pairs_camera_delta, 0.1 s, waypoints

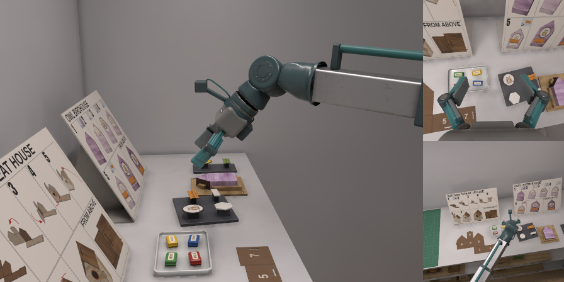R -32 30 953, -66 70 28, 3 -34 94, 96. Camera 442, 0 -97 -24

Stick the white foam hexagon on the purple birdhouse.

position x=+35 y=+35 z=+78 rotation rx=-3.4 ry=+10.4 rz=+8.8
